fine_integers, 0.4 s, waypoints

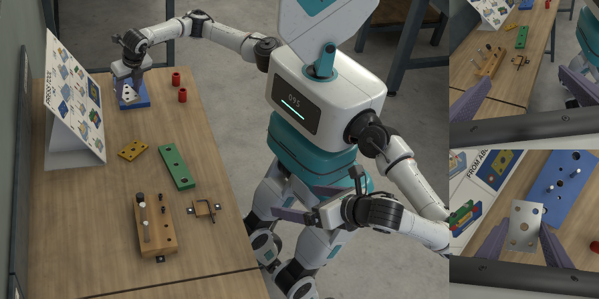R 421 -525 98, 2 -30 -96, -100 -7 0, 56. L 362 277 281, 9 -82 -57, -100 -5 -7, 128. Base. Camera 1033 856 1220, -45 -59 -68, -83 56 6
42129,-52530,9766,21340,-19919,3229,5588,36172,27713,28058,16790,-16554,9551,12800,0,0,0

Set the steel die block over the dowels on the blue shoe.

35575,-63872,8900,17072,-23207,2671,4580,36144,27756,28034,16788,-16554,9552,12800,-19,-6,3
